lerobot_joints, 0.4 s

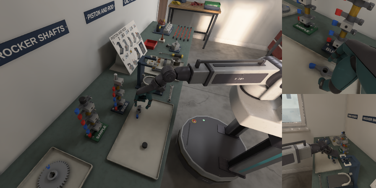R joints -24 88 59 9 -48 19, 640 319 60, -5 36 -93, 99 14 0, 27, tips 15 16 122, 15 79 122, 6 36 87, -9 31 78, -19 32 70. Torso joints 555. Base. Camera 499 749 624, 22 -66 -72, -93 -36 4
{"j1.pos": -23.6, "j2.pos": 88.5, "j3.pos": 58.6, "j4.pos": 9.4, "j5.pos": -47.6, "j6.pos": 19.1, "grip.pos": 29, "thumb_x.pos": 15.2, "thumb_y.pos": 15.8, "thumb_z.pos": 121.6, "index_x.pos": 14.9, "index_y.pos": 79.3, "index_z.pos": 122.5, "middle_x.pos": 6.1, "middle_y.pos": 36.3, "middle_z.pos": 86.6, "ring_x.pos": -9.1, "ring_y.pos": 31.1, "ring_z.pos": 78.0, "little_x.pos": -18.5, "little_y.pos": 32.0, "little_z.pos": 69.9, "t1.pos": 555.3, "forward.pos": 0.0, "left.pos": 0.0, "turn_left.pos": 0.0}

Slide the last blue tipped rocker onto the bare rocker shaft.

{"j1.pos": -23.6, "j2.pos": 87.1, "j3.pos": 65.1, "j4.pos": 9.1, "j5.pos": -46.1, "j6.pos": 19.5, "grip.pos": 20, "thumb_x.pos": 15.2, "thumb_y.pos": 21.8, "thumb_z.pos": 121.6, "index_x.pos": 14.9, "index_y.pos": 70.3, "index_z.pos": 122.5, "middle_x.pos": 6.2, "middle_y.pos": 35.7, "middle_z.pos": 86.2, "ring_x.pos": -8.6, "ring_y.pos": 30.8, "ring_z.pos": 76.9, "little_x.pos": -17.9, "little_y.pos": 32.0, "little_z.pos": 70.7, "t1.pos": 555.2, "forward.pos": 0.0, "left.pos": -0.1, "turn_left.pos": 0.0}
